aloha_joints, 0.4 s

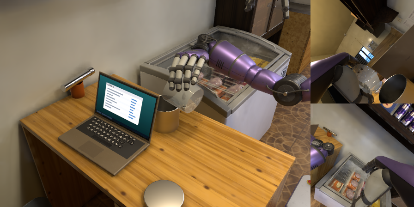R joints 85 9 -55 97 45 -114 64, 767 0 1331, 0 0 -100, 100 0 0, 168, tips 26 -19 216, 37 182 218, 7 183 219, -22 184 213, -49 181 180. L joints 55 1 -8 48 -84 -115 69, 836 629 1117, -34 68 -65, 9 -66 -74, 121, tips 27 -10 218, 36 -157 219, 7 -156 219, -22 -150 213, -48 -154 191. Torso joints 575. Camera 244 1473 1765, 54 -62 -57, -76 -65 0
[0.967, 0.014, -0.136, 0.845, -1.464, -1.999, 1.213, 0.72, 0.027, -0.010, 0.218, 0.036, -0.157, 0.219, 0.007, -0.156, 0.219, -0.022, -0.150, 0.213, -0.048, -0.154, 0.191, 1.479, 0.159, -0.963, 1.688, 0.791, -1.981, 1.115, 1.00, 0.026, -0.019, 0.216, 0.037, 0.182, 0.218, 0.007, 0.183, 0.219, -0.022, 0.184, 0.213, -0.049, 0.181, 0.180, 0.575]

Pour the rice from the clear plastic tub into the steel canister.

[0.999, 0.021, -0.185, 0.746, -1.471, -1.921, 1.007, 0.63, 0.028, -0.046, 0.216, 0.036, -0.135, 0.219, 0.008, -0.144, 0.218, -0.023, -0.146, 0.213, -0.048, -0.154, 0.191, 1.479, 0.158, -0.962, 1.685, 0.793, -1.982, 1.113, 1.00, 0.026, -0.018, 0.216, 0.037, 0.182, 0.218, 0.007, 0.183, 0.219, -0.022, 0.184, 0.213, -0.049, 0.181, 0.180, 0.575]
